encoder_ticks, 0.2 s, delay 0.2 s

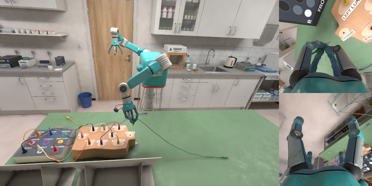R joints 104 45 -53 91 113 -115 -13, 398 -125 1343, -1 0 -100, 0 100 0, 126, tips 0 -73 123, 72 0 123, 0 72 123, -72 0 123. L joints -9 119 -25 95 -82 71 -12, 240 708 1086, -26 33 -91, 94 -14 -32, 3, tips 0 1 121, 14 0 121, 0 -15 122, -6 0 123. Torso joints 564. Base. Camera 277 1350 1625, -10 -88 -47, -100 9 5
3231,2558,1444,3083,3331,736,1901,126,0,-73,123,72,0,123,0,72,123,-72,0,123,1949,3403,1769,3125,1114,2859,1908,3,0,1,121,14,0,121,0,-15,122,-6,0,123,564,0,0,2048

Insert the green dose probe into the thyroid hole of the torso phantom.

3235,2555,1444,3078,3332,733,1901,126,0,-73,123,72,0,123,0,72,123,-72,0,123,1921,3331,1844,3350,743,2960,2094,0,0,-20,104,-16,-2,98,-2,18,96,27,0,92,562,0,0,2048
